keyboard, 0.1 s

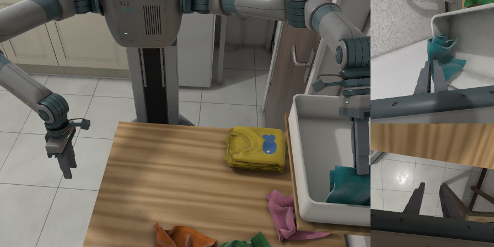R -394 1033 742, -1 99 -14, -9 -14 -99, 38. L 392 704 507, 7 72 -69, 7 69 72, 8. Base. Camera 1184, -1 74 68, 100 1 0

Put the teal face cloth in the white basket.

L> f6 s1 i1 x3
